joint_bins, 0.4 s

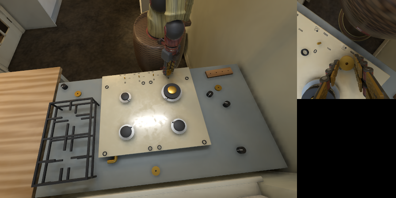R joints 2 -20 49 127 0 23 -35, 305 -9 84, 0 0 -100, -55 84 0, 38. Torso joints 267. Base. Camera 781 -193 747, -42 5 -91, 18 98 -4

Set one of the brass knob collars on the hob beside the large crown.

128 130 130 127 128 125 128 58 128 128 128 128
